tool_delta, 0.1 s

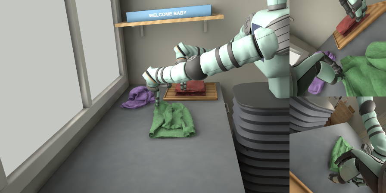R 174 413 1307, 1 100 2, -20 2 -98, 30, tips 12 18 104, 18 60 105, 3 60 105. L 24 473 1262, 1 100 4, -2 4 -100, 0, tips 12 -27 104, 17 -38 104, 6 -40 105. Base. Camera 1290, -3 32 95, 100 9 0

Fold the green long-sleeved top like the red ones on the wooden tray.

R500484503499500504501t500500500i500500500m499500499 L500496511498500500500t504478492i499511494m498506496 B500500500
